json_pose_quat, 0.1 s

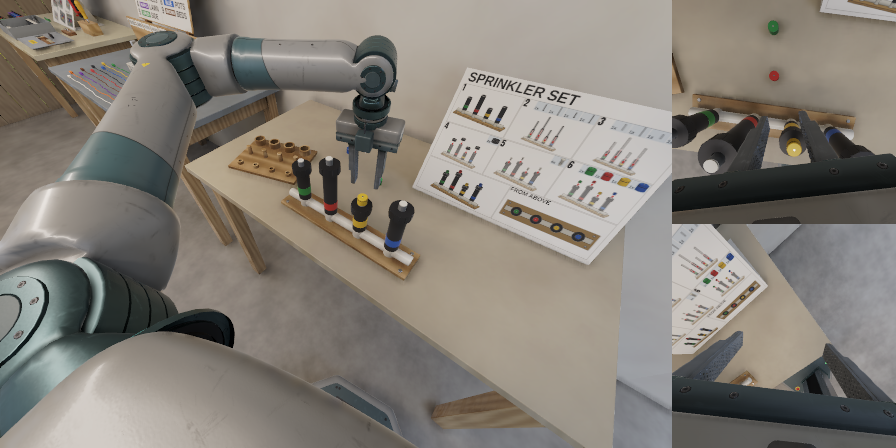R 604 -347 418, 0 0 -100, -83 -55 0, 128. L 579 200 166, 11 1 -99, 11 -99 0, 48. Base. Camera 123 36 570, 56 31 -77, 48 -88 0
{"right": {"position": [0.604, -0.347, 0.418], "rotation": [0.000, -0.881, 0.472, -0.001], "gripper": 0.128}, "left": {"position": [0.579, 0.200, 0.166], "rotation": [0.003, -0.997, -0.057, -0.056], "gripper": 0.048}, "base": [0.000, 0.000, 0.000]}

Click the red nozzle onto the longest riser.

{"left": {"position": [0.627, 0.215, 0.126], "rotation": [0.004, -0.992, -0.125, -0.033]}}
